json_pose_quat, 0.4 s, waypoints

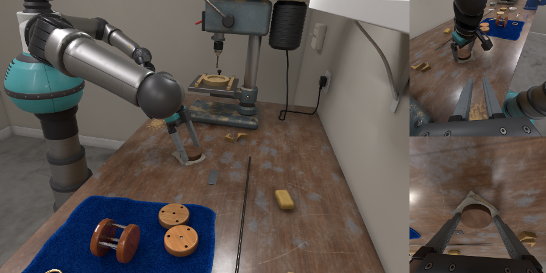R 333 -268 20, 24 -35 -91, 83 56 0, 80. L 304 -61 102, -15 -77 -61, -98 18 1, 22. Camera -61 -915 466, 50 73 -46, 84 -55 4
{"right": {"position": [0.333, -0.268, 0.020], "rotation": [0.191, 0.458, 0.862, -0.100], "gripper": 0.080}, "left": {"position": [0.304, -0.061, 0.102], "rotation": [0.341, 0.578, -0.688, 0.277], "gripper": 0.022}}

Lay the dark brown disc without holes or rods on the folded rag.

{"right": {"position": [0.332, -0.266, 0.037], "rotation": [0.186, 0.458, 0.863, -0.099]}}
